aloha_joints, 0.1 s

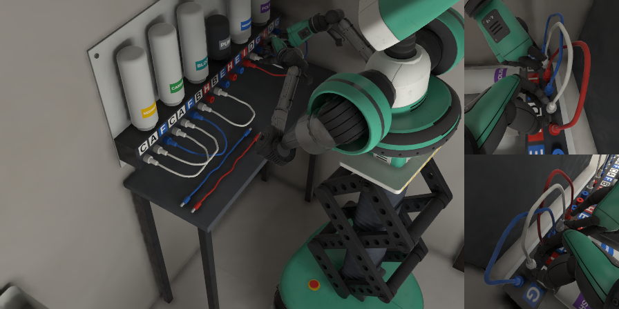R joints 16 14 7 107 42 -69 -118, 587 -267 149, 87 -22 -44, 7 95 -31, 16, tips 15 31 125, 24 61 126, 7 64 125, -10 41 65, -21 39 59. L joints 43 6 -62 91 -14 -52 -3, 569 -125 148, 80 20 -57, -37 90 -21, 17, tips 15 -31 124, 25 -63 126, 6 -64 125, -10 -41 65, -21 -39 59. Torso joints 294. Base. Camera -390 1026 1241, 48 -49 -73, -73 -68 -3
[0.750, 0.098, -1.080, 1.586, -0.253, -0.905, -0.059, 0.18, 0.015, -0.031, 0.124, 0.025, -0.063, 0.126, 0.006, -0.064, 0.125, -0.010, -0.041, 0.065, -0.021, -0.039, 0.059, 0.276, 0.246, 0.128, 1.870, 0.730, -1.211, -2.056, 0.17, 0.015, 0.031, 0.125, 0.024, 0.061, 0.126, 0.007, 0.064, 0.125, -0.010, 0.041, 0.065, -0.021, 0.039, 0.059, 0.294, 0.000, 0.000, 0.000]

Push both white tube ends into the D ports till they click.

[0.683, 0.191, -1.028, 1.782, -0.232, -1.057, -0.005, 0.25, 0.015, -0.028, 0.124, 0.024, -0.067, 0.124, 0.006, -0.066, 0.125, -0.010, -0.040, 0.066, -0.021, -0.040, 0.059, 0.213, 0.184, 0.082, 2.021, 0.563, -1.228, -1.757, 0.26, 0.015, 0.028, 0.125, 0.023, 0.068, 0.125, 0.007, 0.067, 0.126, -0.010, 0.040, 0.066, -0.021, 0.040, 0.059, 0.294, 0.000, 0.000, 0.000]
